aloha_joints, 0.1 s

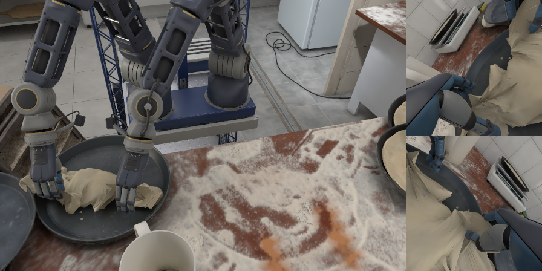R joints 45 14 -2 124 64 27 -91, 560 -391 937, 0 7 -100, 99 -16 -1, 0, tips 17 46 100, 17 61 105, 3 56 105, -10 55 102. L joints -33 25 12 109 -52 16 65, 611 -232 934, -3 -6 -100, -91 42 0, 75, tips 13 5 105, 17 -83 105, 4 -83 106, -11 -83 102. Torso joints 460. Camera 1131 -180 1602, -70 17 -70, 23 97 0
[-0.581, 0.433, 0.206, 1.900, -0.908, 0.272, 1.143, 0.93, 0.013, 0.005, 0.105, 0.017, -0.083, 0.105, 0.004, -0.083, 0.106, -0.011, -0.083, 0.102, 0.781, 0.250, -0.032, 2.168, 1.119, 0.471, -1.587, 0.00, 0.017, 0.046, 0.100, 0.017, 0.061, 0.105, 0.003, 0.056, 0.105, -0.010, 0.055, 0.102, 0.460]

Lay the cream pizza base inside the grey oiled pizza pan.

[-0.559, 0.424, 0.233, 1.894, -0.885, 0.290, 1.114, 0.93, 0.013, 0.005, 0.104, 0.018, -0.083, 0.105, 0.004, -0.083, 0.106, -0.011, -0.083, 0.102, 0.782, 0.252, -0.031, 2.168, 1.121, 0.471, -1.590, 0.00, 0.016, 0.061, 0.091, 0.017, 0.048, 0.102, 0.004, 0.048, 0.102, -0.010, 0.055, 0.102, 0.460]
